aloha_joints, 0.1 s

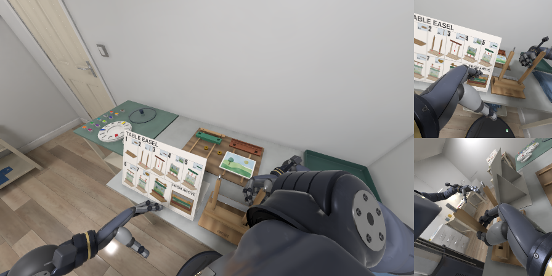R joints -53 35 36 110 132 -92 -19, 159 -298 964, -43 89 -15, 90 43 -3, 11, tips 14 33 124, 24 58 125, 6 60 125, -10 43 56, -22 42 51. L joints 59 56 -89 130 85 -26 35, 302 9 977, -52 -57 -64, -74 67 0, 96, tips 15 12 123, 21 -106 124, 4 -106 125, -13 -107 122, -28 -104 102. Torso joints 746. Base. Head -38 44. Camera 115 -51 1461, 56 -45 -70, -62 -78 0
[1.026, 0.986, -1.558, 2.276, 1.478, -0.449, 0.609, 1.00, 0.015, 0.012, 0.123, 0.021, -0.106, 0.124, 0.004, -0.106, 0.125, -0.013, -0.107, 0.122, -0.028, -0.104, 0.102, -0.927, 0.608, 0.625, 1.912, 2.296, -1.606, -0.334, 0.11, 0.014, 0.033, 0.124, 0.024, 0.058, 0.125, 0.006, 0.060, 0.125, -0.010, 0.043, 0.056, -0.022, 0.042, 0.051, 0.746, 0.000, 0.000, 0.000, -0.669, 0.769]

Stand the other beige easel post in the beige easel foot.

[1.026, 0.986, -1.558, 2.275, 1.479, -0.449, 0.609, 1.00, 0.015, 0.012, 0.123, 0.021, -0.106, 0.124, 0.004, -0.106, 0.125, -0.013, -0.107, 0.122, -0.028, -0.104, 0.102, -0.922, 0.605, 0.615, 1.908, 2.290, -1.605, -0.339, 0.00, 0.014, 0.048, 0.119, 0.023, 0.050, 0.122, 0.006, 0.052, 0.121, -0.010, 0.043, 0.056, -0.022, 0.042, 0.051, 0.746, 0.000, 0.000, 0.000, -0.669, 0.769]
